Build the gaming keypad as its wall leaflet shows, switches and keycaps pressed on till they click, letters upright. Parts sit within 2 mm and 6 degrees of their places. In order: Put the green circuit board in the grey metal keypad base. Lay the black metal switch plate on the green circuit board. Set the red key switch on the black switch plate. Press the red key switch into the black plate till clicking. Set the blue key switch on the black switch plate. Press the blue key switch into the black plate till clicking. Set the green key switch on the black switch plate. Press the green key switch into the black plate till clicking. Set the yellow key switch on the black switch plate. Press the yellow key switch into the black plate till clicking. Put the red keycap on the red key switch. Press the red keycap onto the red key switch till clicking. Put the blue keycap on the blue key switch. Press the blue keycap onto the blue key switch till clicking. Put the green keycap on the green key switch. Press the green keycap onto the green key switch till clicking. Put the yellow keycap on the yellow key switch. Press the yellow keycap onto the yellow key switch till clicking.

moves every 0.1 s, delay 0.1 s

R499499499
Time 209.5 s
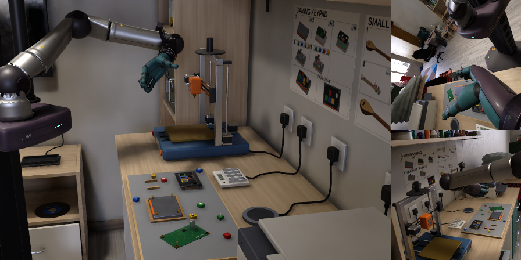C518 R471578631532517407412543478096t515488623i521606624m504606625r487607622l472604602e395542675

R499497499
R499492499e501494500
R499485500e501487500
R499477500e501479500
R498470500e500474500
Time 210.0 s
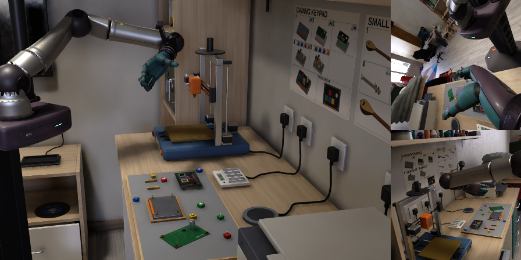C518 R471575631532516407412543477096t515488623i521606624m504606625r487607622l472604602e396539675

R498467499e500471499
R498468499e500472499
R499472499e501474500
R499472499e501474500
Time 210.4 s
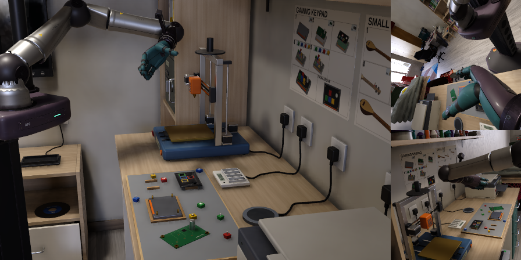C518 R471566632532516407412543477096t515488623i521606624m504606625r487607622l472604602e395531675

R499472499e501474500
R499473499e501475500
R499474499e501476501
R499473499e501474501
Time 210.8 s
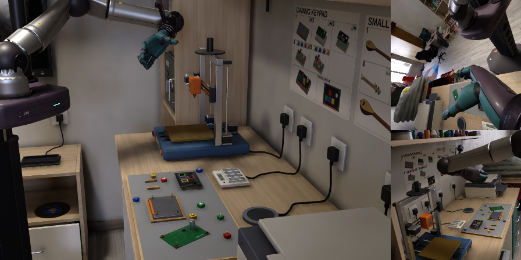C518 R471557631532516407412543477096t515488623i521606624m504606625r487607622l472604602e395522674

R499472500e501473501
R498471500e501472500
R498474499e501474501
R498479499e501478501
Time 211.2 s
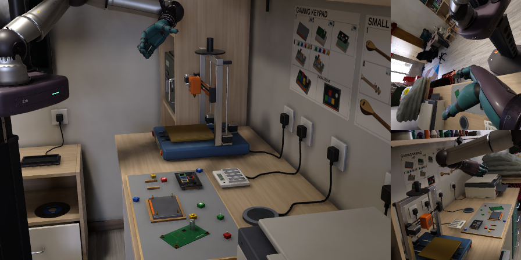C518 R471547632532517407412543477096t515488623i521606624m504606625r487607622l472604602e395511675

R499487499e501486501
hold
hold
hold
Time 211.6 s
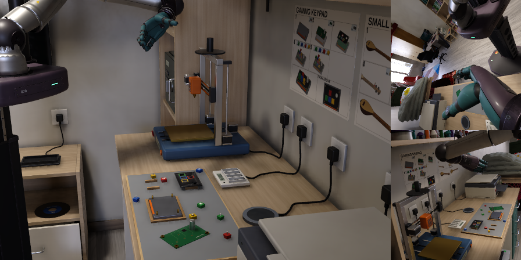C518 R471543632532517407412543477096t515488623i521606624m504606625r487607622l472604602e396507675

hold
B501497505
B504489514
B507480526
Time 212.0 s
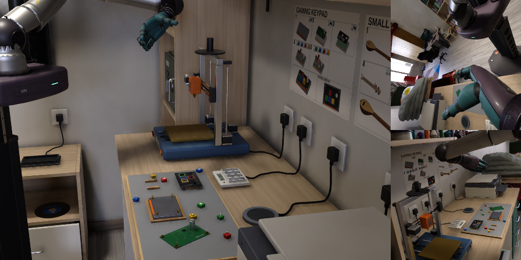C518 R471543633534516407413542476096t515488623i521606624m504606625r487607622l472604602e394507674

B511471538
B514463549
B517456558
B520451565
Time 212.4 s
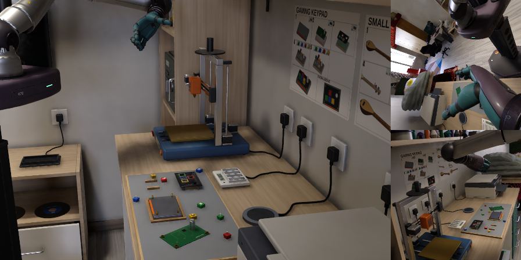C518 R464543633546516413417543464096t515488623i521606624m504606625r487607622l472604602e383507664

B522447571
B523444575
B524442578
B524442578
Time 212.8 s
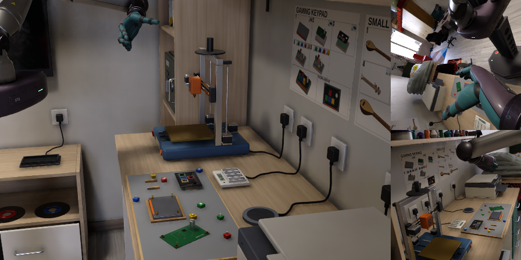C518 R454543634564516425427543446096t515488623i521606624m504606625r487607622l472604602e368507646

B524443577
B523446573
B521450568
B518455561
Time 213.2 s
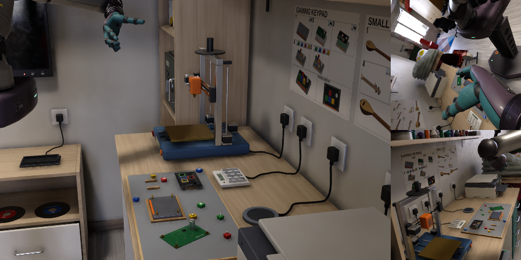C518 R445543632579517441441543432096t515488623i521606624m504606625r487607622l472604602e358507625

B515461552
B512468542
B509477532
B505485520
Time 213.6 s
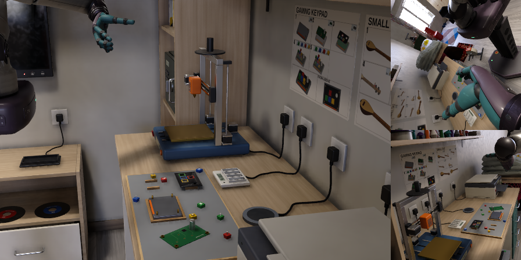C518 R440543630586517452450543425096t515488623i521606624m504606625r487607622l472604602e355507614

B502494508
hold
hold
hold
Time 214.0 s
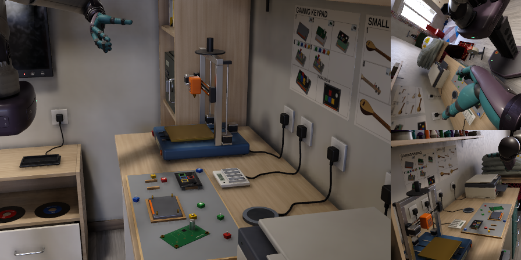C518 R439543630587516454451543424096t515488623i521606624m504606625r487607622l472604602e354507610

hold
hold
hold
hold
Rm500499500
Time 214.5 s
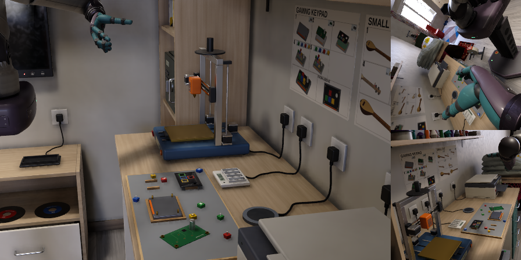C518 R439543630587517454451543424096t515488623i521606624m504606625r487607622l472604602e354507610

Ri498500500m500485500r500492501l500499501
Ri496500500m500453485r500462496l502480507
Ri495500500m501445465r502437471l505448498
Rm502458453r502446450l507437471
Ri498500500m502482464r502473451l505458452
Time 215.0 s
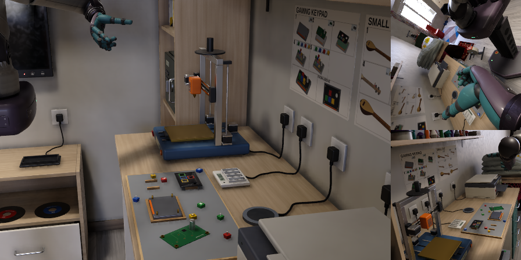C518 R439543630587517454451543424076t515488623i517605624m505554601r488553606l475566607e354507610

Rr501495473l502486464
Rl500500482
Rr500501497l500501495
R500499498m500500499r500500498
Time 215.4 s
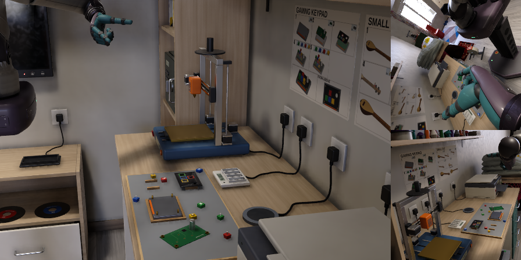C518 R439543630587517454451543424072t515488623i516605624m506544575r490540568l478538562e354507610

R504500497501500499500r500500499l501501499
R510501494501501498500l501500499
R519503490502502496500e512499502
R528505486503502494500e517497502
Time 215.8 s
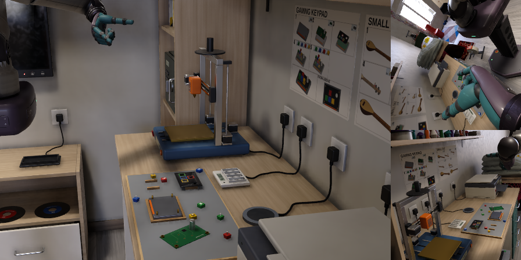C518 R442544629587515453452544425072t515488623i516605624m506544574r490540566l479539560e356507610

R536507481504503492500e523496502
R544509476505503490500e527495502
R552510470506504489500e532495502
R558512464507504487500e537493500
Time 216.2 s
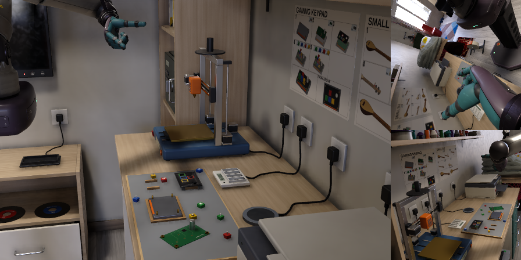C518 R453546623587510451453552428072t515488623i516605624m506544574r490540566l479539560e361506611

R563515458509505486500e541493498
R565518452510505485500e545492496
R567521445511505485500e549491493
R568525439513505484500e551489488
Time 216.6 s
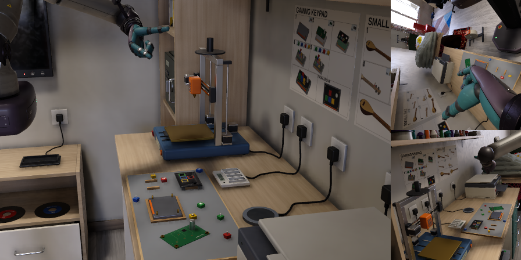C518 R477551607584500445460567438072t515488623i516605624m506544574r490540566l479539560e378503610

R567528433514504484500e554489484
R564531427516504484500e555488480
R559535423518504484500e555487475
R553538421521505485500e555486470
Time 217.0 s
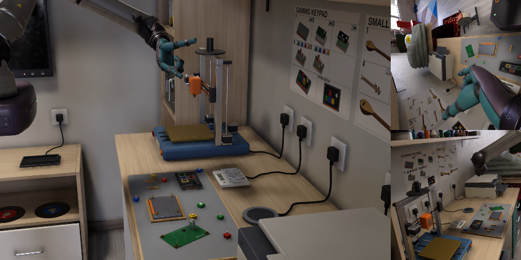C518 R499561585580494440471583452072t515488623i515605624m506544574r490540566l479539560e396499604

R546542420523505485500e555486465
R539545420526506486500e553486459
R530548422528506487500e550486455
R522549426531507488500e546485451
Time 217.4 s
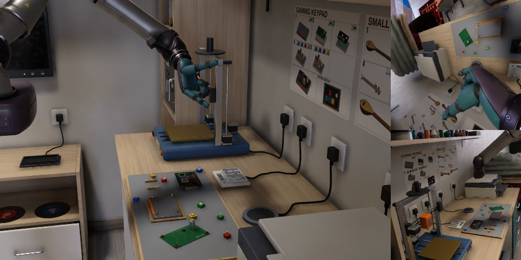C518 R513576559574498433483596478072t515488623i515605624m506544574r490540566l479539560e414495592

R513550431533508489500e542485447
R505549438536509490500e538485444
R497548446537510492500e533486442
R490545455539511493500e528486440
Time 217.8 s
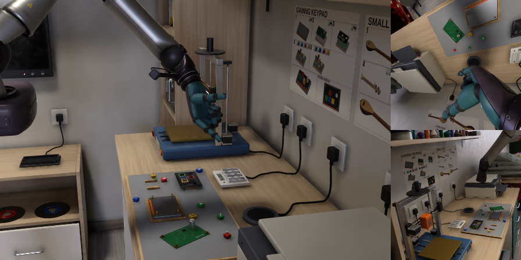C518 R517591540569513429494599511072t515488623i515605624m506544574r490540566l479539560e424492580

R484542463539512494500e523487440
R480537472540513495500e518488440
R476531481540513497500
R473525489540513499500e508489442
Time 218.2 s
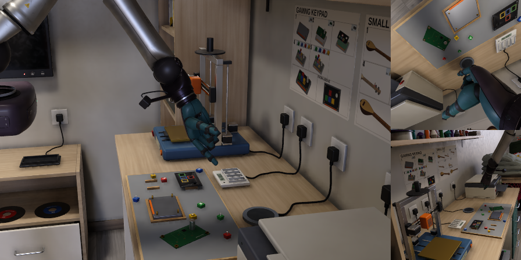C518 R511607527560543432506582557072t515488623i515606624m506544574r490540566l479539560e433487557

R472519495539513500500e505489444
R470513500537513501500e501490447
R470508505536512501500e498491451
R471503508533511502500e496493455
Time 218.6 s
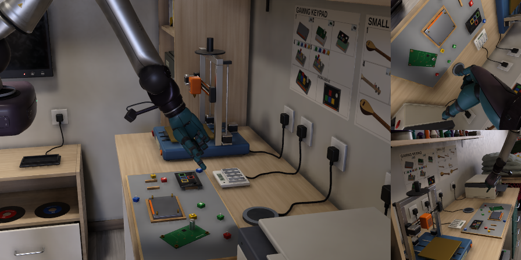C518 R502613527551566446515555582072t515488623i515606624m506544574r490540566l479539560e434484544

R473499510531510502500
R474496511529509503500
R476493511526508503500
R479491510523506503500
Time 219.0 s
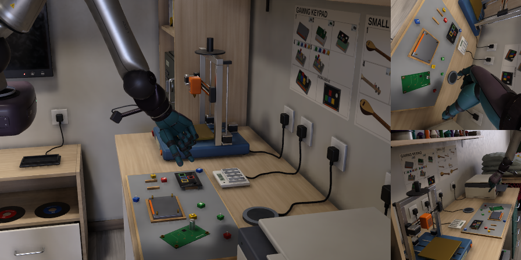C518 R492613532544584469526521594072t515488623i515606624m506544574r490540566l479539560e432481529

R482491509519505503500e493497478
R485492508515504503500e494498481
R488493506512503502500
R492495505508502502500
